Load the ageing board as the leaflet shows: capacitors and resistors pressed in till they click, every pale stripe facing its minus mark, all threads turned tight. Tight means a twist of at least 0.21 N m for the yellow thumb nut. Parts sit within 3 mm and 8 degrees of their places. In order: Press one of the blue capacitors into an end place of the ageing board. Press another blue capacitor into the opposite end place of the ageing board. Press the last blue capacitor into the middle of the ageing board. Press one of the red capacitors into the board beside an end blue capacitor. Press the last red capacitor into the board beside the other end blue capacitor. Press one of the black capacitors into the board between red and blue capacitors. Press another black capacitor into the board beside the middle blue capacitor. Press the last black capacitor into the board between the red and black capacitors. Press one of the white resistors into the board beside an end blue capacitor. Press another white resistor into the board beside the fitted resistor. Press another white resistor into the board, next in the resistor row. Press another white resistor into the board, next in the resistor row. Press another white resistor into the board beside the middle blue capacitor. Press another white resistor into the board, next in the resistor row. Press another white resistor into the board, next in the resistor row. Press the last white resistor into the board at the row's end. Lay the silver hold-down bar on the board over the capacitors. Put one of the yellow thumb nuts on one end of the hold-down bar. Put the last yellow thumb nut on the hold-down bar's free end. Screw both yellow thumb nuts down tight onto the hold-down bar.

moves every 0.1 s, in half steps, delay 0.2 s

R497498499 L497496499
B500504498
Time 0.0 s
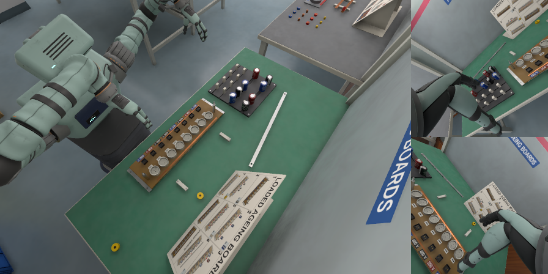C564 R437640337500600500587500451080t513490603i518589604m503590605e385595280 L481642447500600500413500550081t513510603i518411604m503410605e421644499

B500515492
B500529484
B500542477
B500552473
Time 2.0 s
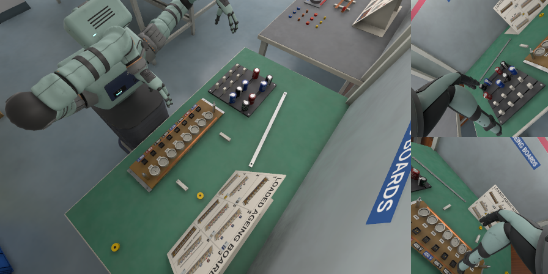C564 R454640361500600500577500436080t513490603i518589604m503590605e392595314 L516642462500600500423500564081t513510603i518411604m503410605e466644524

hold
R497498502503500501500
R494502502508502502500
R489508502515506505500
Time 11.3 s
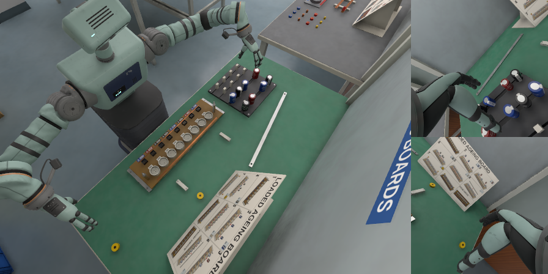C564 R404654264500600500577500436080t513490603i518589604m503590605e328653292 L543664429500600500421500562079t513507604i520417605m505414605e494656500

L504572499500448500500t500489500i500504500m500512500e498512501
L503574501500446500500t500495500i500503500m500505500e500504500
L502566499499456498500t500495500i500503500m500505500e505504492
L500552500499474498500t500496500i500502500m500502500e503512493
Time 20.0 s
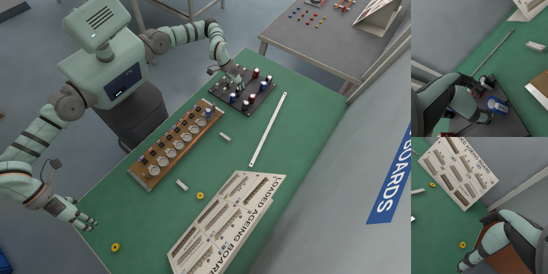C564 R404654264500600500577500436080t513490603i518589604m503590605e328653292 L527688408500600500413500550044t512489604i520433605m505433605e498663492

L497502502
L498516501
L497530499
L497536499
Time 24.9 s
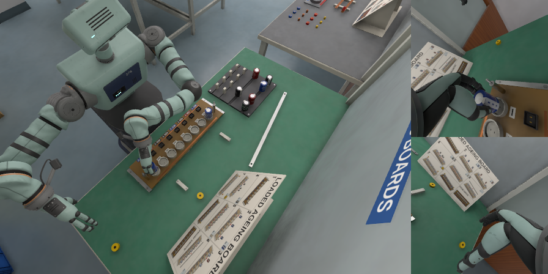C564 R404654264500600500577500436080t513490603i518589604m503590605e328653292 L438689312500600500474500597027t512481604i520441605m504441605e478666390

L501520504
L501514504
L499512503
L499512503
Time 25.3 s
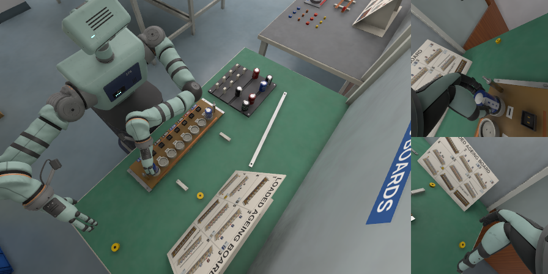C564 R404654264500600500577500436080t513490603i518589604m503590605e328653292 L438692312499600499472501596027t512481604i520441605m504441605e478669391

L499514503
L501518502
hold
L501512502
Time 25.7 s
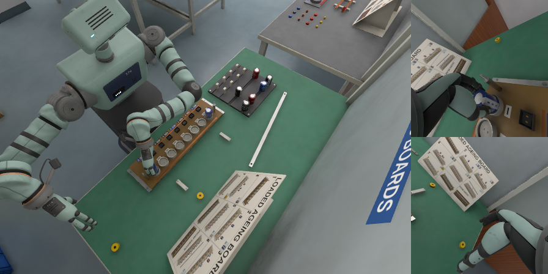C564 R404654264500600500577500436080t513490603i518589604m503590605e328653292 L438694312499600498472502596027t512481604i520441605m504441605e478670391

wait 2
L501504502t502484496i498508498m501508498
L501500502t501500500i500501500m500501500
L499496503t500501500i500499500m500499500
L501490504t500501500i500498500m499498500
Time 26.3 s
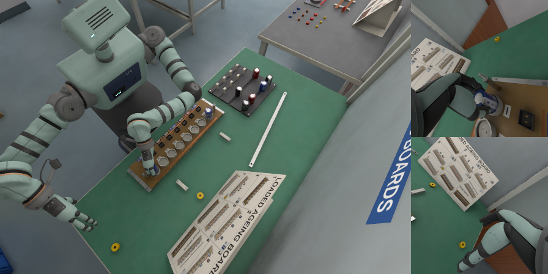C564 R404654264500600500577500436080t513490603i518589604m503590605e328653292 L438695312499600498472501596027t511481604i520441605m504441605e478670391

L502470506t500501500i500498500m500498500
L509450511502500499500t500501500i500498500m500498500
L537444535t500507500i500492500m500493500
L567450562t501506500m501495500
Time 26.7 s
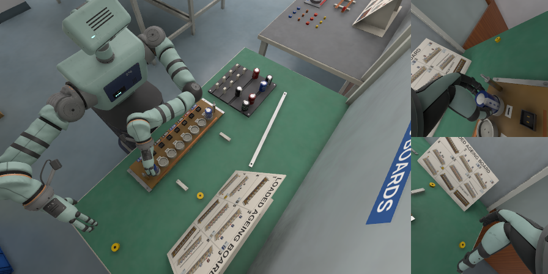C564 R404654264500600500577500436080t513490603i518589604m503590605e328653292 L438692312499600499472501596033t511484604i520439605m504439605e479669391

L587464579501502502500t501504500i500496500
L595478586
L596486588502502499500i500501500
L596490588t500499500e559516598
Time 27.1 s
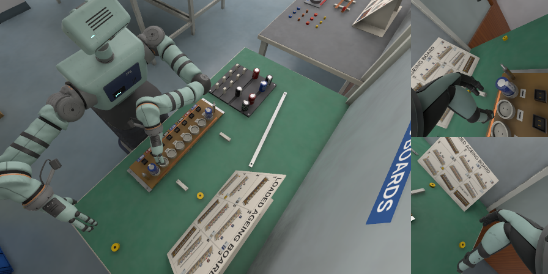C564 R404654264500600500577500436080t513490603i518589604m503590605e328653292 L451683323499600499473501596044t512489604i520432605m505433605e490665400

L598492589503502501500e548520603
L598496589503502501500e539518608
L598498589502502499500e530514612
L598500589502502499500e520514611
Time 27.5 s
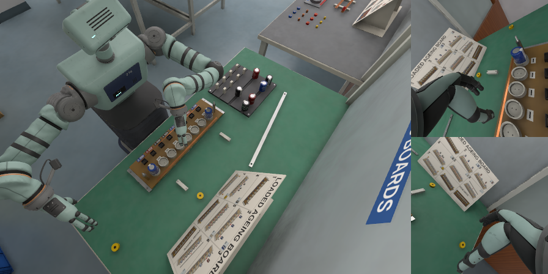C564 R404654264500600500577500436080t513490603i518589604m503590605e328653292 L472681342499600499474501597043t512489604i520432605m505433605e504668422

L597500587502504499500e511514608
L598502589e501512604
L598504589503502501500e495510599
L598504589503504501500e490508590
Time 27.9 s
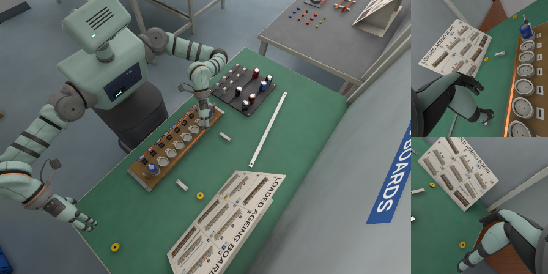C564 R404654264500600500577500436080t513490603i518589604m503590605e328653292 L494681361500600499477501597043t512488604i520432605m505433605e509671447

L598504589e485508579
L598504589500502500500e483506569
L598506589500502500500e483504559
L600506588502502499500e486502545
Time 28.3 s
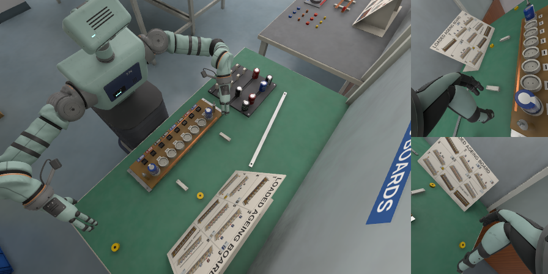C564 R404654264500600500577500436080t513490603i518589604m503590605e328653292 L515682380499600500479500598043t512488604i520432605m505433605e507672467

L600506588e487500532
L598508589501502497500e491500523
L597508590e496498512
L596510588502500499500e503494501
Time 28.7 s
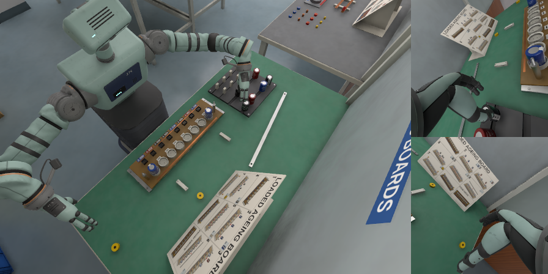C564 R404654264500600500577500436080t513490603i518589604m503590605e328653292 L537683398498600499481501598043t512488604i520432605m505433605e503673478

L593512585e507490488
L586516577502500499500e512488478
L567518562e512490478
L545520543e509496480
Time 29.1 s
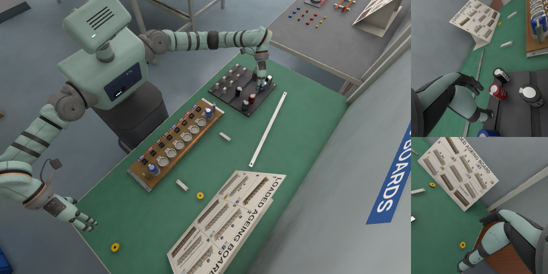C564 R404654264500600500577500436080t513490603i518589604m503590605e328653292 L558686417498600499482501598043t512488604i520432605m505433605e503672480

L523510524
L505502508
hold
hold
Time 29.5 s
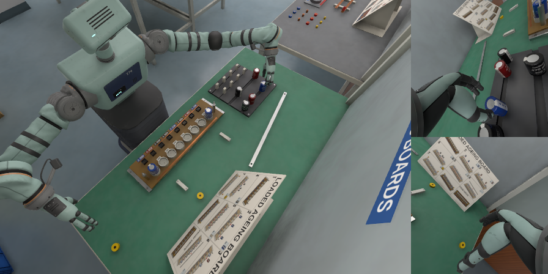C564 R404654264500600500577500436080t513490603i518589604m503590605e328653292 L569689426499600499482501598043t512488604i520432605m505433605e505670477

L497514502502500499500
L496528501502502496500
L496532501
L497530502
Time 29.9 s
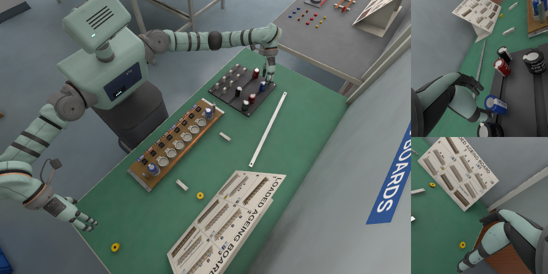C564 R404654264500600500577500436080t513490603i518589604m503590605e328653292 L569691427499600500482500598043t512488604i520432605m505433605e504671477

L498522501
L498512501
L498504501
hold
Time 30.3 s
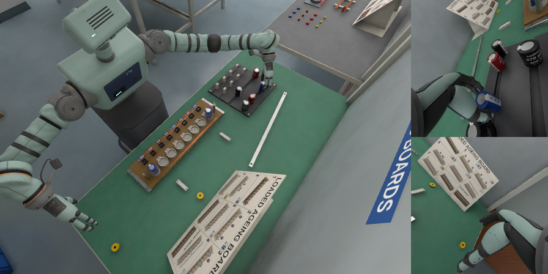C564 R404654264500600500577500436080t513490603i518589604m503590605e328653292 L569698427501600500483500599043t512488604i520432605m505433605e503675477

hold
Lt500497500i500503500m500502500
Lt500495500i500505500m500505500
hold
Lt500496500i500505500m500505500
Lt500496500i500505500m500505500
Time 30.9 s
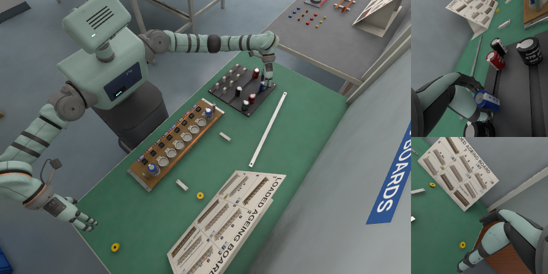C564 R404654264500600500577500436080t513490603i518589604m503590605e328653292 L569699427501600500483500599039t512486604i520435605m505435605e503675477

Lt500496500i500505500m500505500
Lt501500500i499500500m501500500
Lt501488497i499505499m500504498
Lt502476493i498510497m500510496
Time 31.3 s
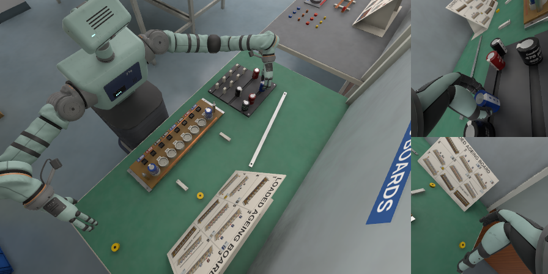C564 R404654264500600500577500436080t513490603i518589604m503590605e328653292 L569699427501600500483500599031t512483605i521440605m505440605e503675477

Lt503468488i498516495m499515494
L498492501t503470489
L496472501i498517495m499516494
L490450495
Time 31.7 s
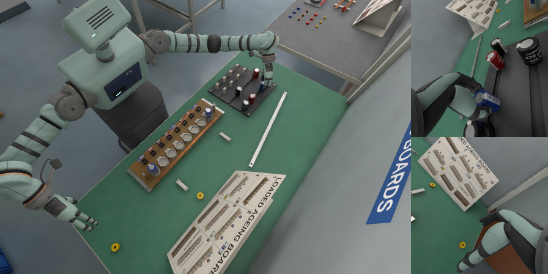C564 R404654264500600500577500436080t513490603i518589604m503590605e328653292 L569699427501600500483500599027t513480604i520440605m505441605e503675477

L466434477500502500500t503470488
L441428457500504500500
L418438441500506500500
L405454431499506503500e501498504
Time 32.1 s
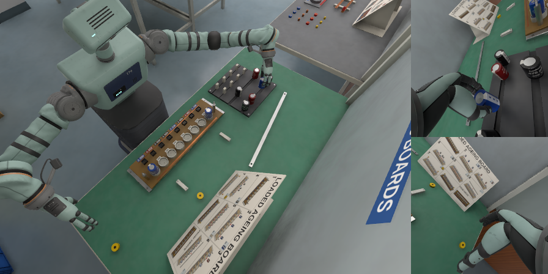C564 R404654264500600500577500436080t513490603i518589604m503590605e328653292 L564688423501600501484499599027t513481604i520441605m504442605e503671479

L400470427499508503500
L400478424498512501500
L399482425498514501500
L396488425499514503500e510506467
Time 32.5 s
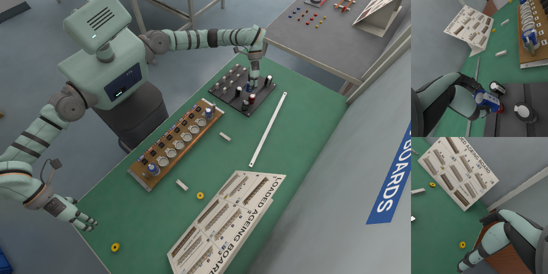C564 R404654264500600500577500436080t513490603i518589604m503590605e328653292 L544680408501600501489499599027t513480604i520441605m504442605e503669481

L396492425499514503500e512510456
L396494422497516502500e515508450
L396496422497516502500e516508440
L398496424498514501500t502470488e515510431
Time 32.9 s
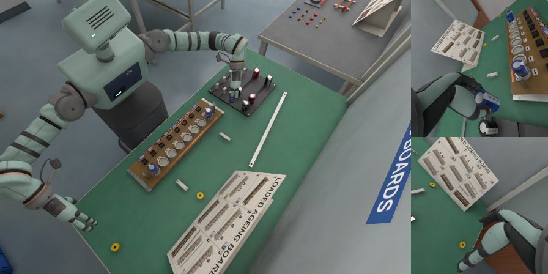C564 R404654264500600500577500436080t513490603i518589604m503590605e328653292 L522678391501600502499498600027t513480604i520441605m504442605e505669476

L398498424498514501500e511510421
L396502425498514501500e508510414
L396506425498512501500e503512410
L398512424498508501500e495516405
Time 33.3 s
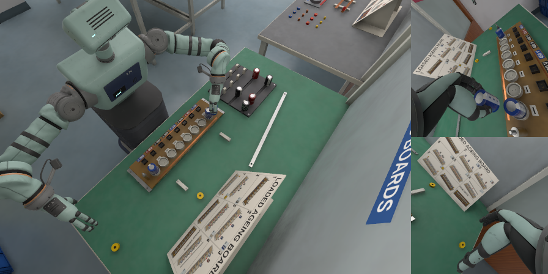C564 R404654264500600500577500436080t513490603i518589604m503590605e328653292 L499678374501600501510499600027t512480604i520441605m504442605e508670461

L403520427498506501500e486520406
L411530436498506501500e480528418
L436538456
L463538476498502501500
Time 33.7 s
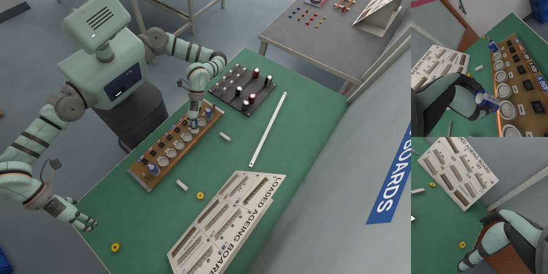C564 R404654264500600500577500436080t513490603i518589604m503590605e328653292 L478683358501600502515498599027t512480604i520441605m504441605e508672441

L483524492
L494506499
hold
hold
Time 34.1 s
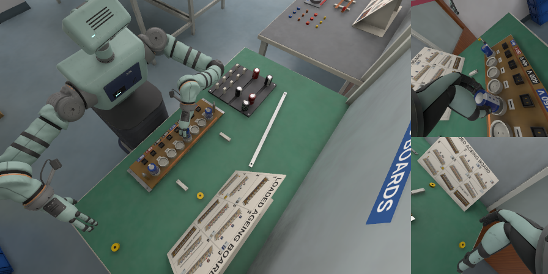C564 R404654264500600500577500436080t513490603i518589604m503590605e328653292 L471689352501600501517499599027t512480604i520441605m504441605e504678434

L501504502496502501500
L502512503496504501500
L502514503497502499500
L499514503
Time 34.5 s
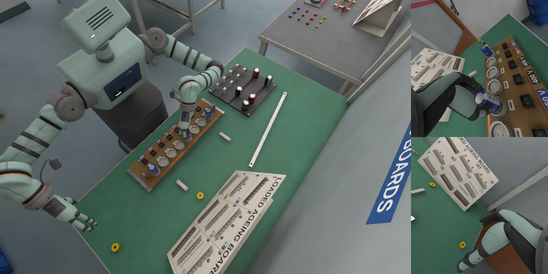C564 R404654264500600500577500436080t513490603i518589604m503590605e328653292 L471691352500600499518500598027t512480604i520441605m504441605e504679434

L499514503
L499514503
L499514503
L501516502
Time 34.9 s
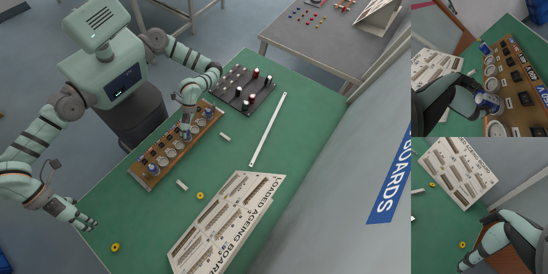C564 R404654264500600500577500436080t513490603i518589604m503590605e328653292 L471694352501600499519501598027t512480604i520441605m504441605e503682436

L501514502
hold
L499508503
hold
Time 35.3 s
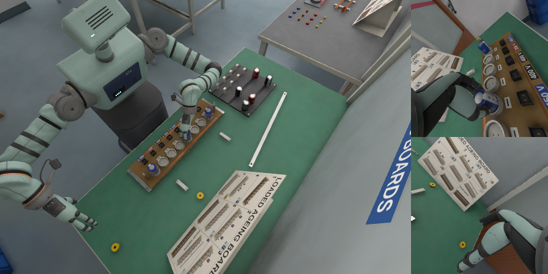C564 R404654264500600500577500436080t513490603i518589604m503590605e328653292 L471695352501600498518501598027t512480604i520441605m504441605e502684436

Lt501477493i499512497m501511496
L499504503t500492498i500504499m500504499
L501500502t500501500i500499500m500499500
L501498502t500501500
L499490503t500501500i499498500m500498500
L501466504500496500500t500501500i500498500m500498500e506482491
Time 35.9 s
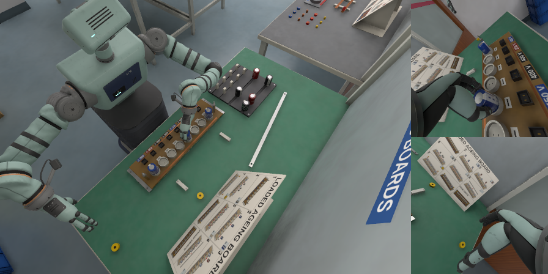C564 R404654264500600500577500436080t513490603i518589604m503590605e328653292 L471695352500600499518501598030t512483604i520440605m504440605e502683436

L509444511501490502500t500506500i500494500m500494500e514464493
L541440530501472502500t501507500i500492500m501494500e525450524
L574444552500452500500t501505500i500494500e528446558
L586462563500436500500i500499500e525450572
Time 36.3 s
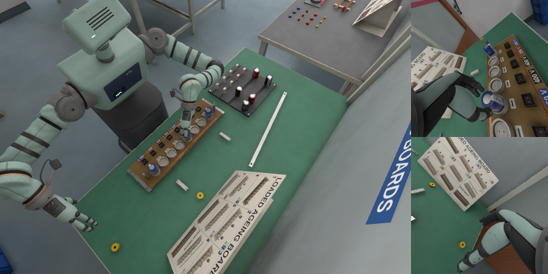C564 R404654264500600500577500436080t513490603i518589604m503590605e328653292 L474687353500600500512500599038t511486604i520435605m504436605e504679435

L585478561500426500500t501500500e518454567
L575490553500422500500e512456552
L566494546500422500500e507452536
L558498541502420499500e506452520
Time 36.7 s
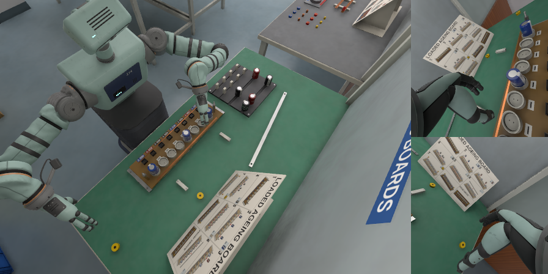C564 R404654264500600500577500436080t513490603i518589604m503590605e328653292 L492680366500600499463501593044t513489604i520432605m505433605e510668449

L554498539502420499500
L552500535500422500500
L551500534500420500500
L548500533502420499500
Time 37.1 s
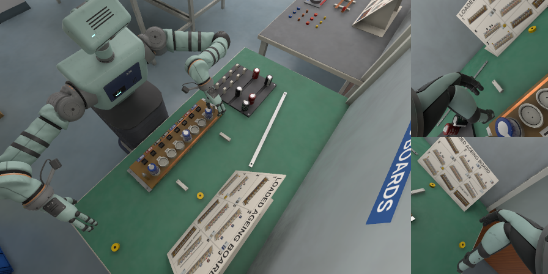C564 R404654264500600500577500436080t513490603i518589604m503590605e328653292 L504681374500600499417500556044t513489604i520432605m505433605e511657456

L548502533502422499500
L549502535500422500500e494430480
L549502535501422502500e490414480
L547500536503428501500e483406478
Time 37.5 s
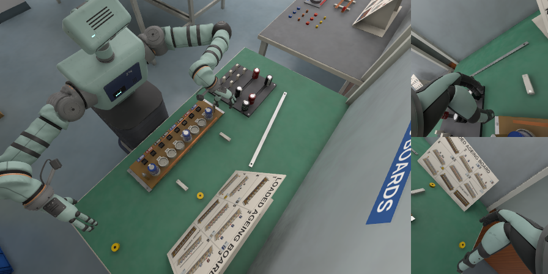C564 R404654264500600500577500436080t513490603i518589604m503590605e328653292 L515682381500600499400500499044t513489604i520432605m505433605e512644454

Re503504498 L543502534502434499500e471390466
L551502538500434500500e458384454
L567502547500428500500e455404446
L582504556502426499500e471450448
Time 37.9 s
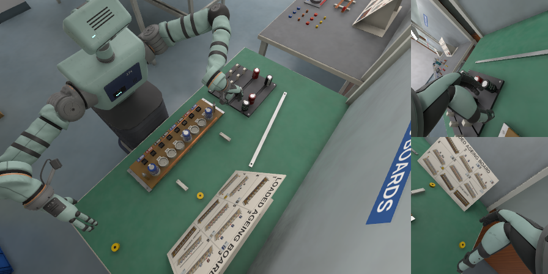C564 R404654264500600500577500436080t513490603i518589604m503590605e328653292 L526683388499600499415499448044t513489604i520432605m505433605e507623450

L594510563502432499500e494496461
L587518560502446499500e508522476
L565526548502464499500
L537522531502480499500
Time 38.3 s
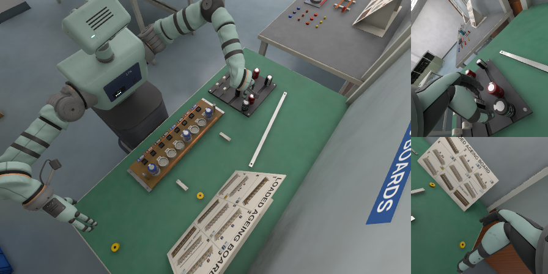C564 R404654264500600500577500436080t513490603i518589604m503590605e328653292 L544685400499600499454499411044t513489604i520432605m505433605e501610441

L513510516
L501502504
L497500502500500500500
hold
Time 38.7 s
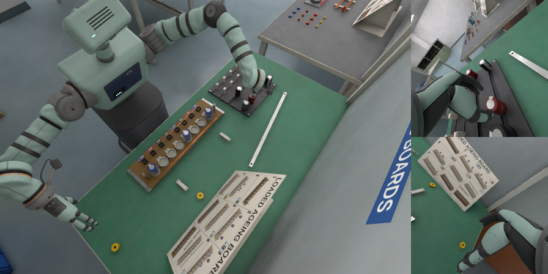C564 R404654264500600500577500436080t513490603i518589604m503590605e328653292 L552689406500600500466499406044t513489604i520432605m505433605e503614440

hold
hold
L499514503
L498532504
L498536504
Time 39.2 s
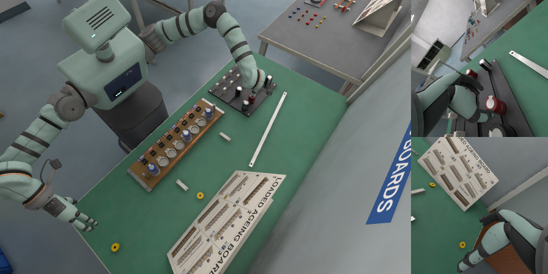C564 R404654264500600500577500436080t513490603i518589604m503590605e328653292 L552689406500600500466499406044t513489604i520432605m505433605e503615440

L498534504
L499524503
L499512503
L498504501
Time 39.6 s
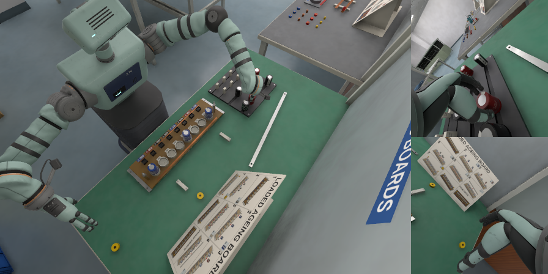C564 R404654264500600500577500436080t513490603i518589604m503590605e328653292 L551698406500600500466500406044t513489604i520432605m505433605e505618438

hold
hold
L499496503502500499500
hold
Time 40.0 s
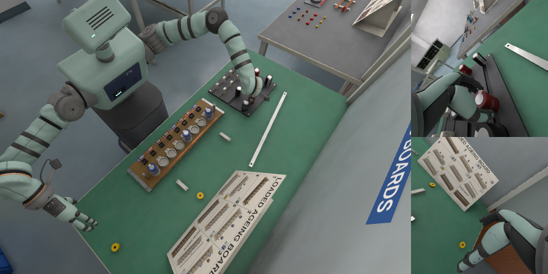C564 R404654264500600500577500436080t513490603i518589604m503590605e328653292 L551699406500600500466499406044t513489604i520432605m505433605e505619438

Lt500497500i500503500m500502500
Lt500495500i500505500m500504500
Lm500504500
Lt500496500i500505500m500504500
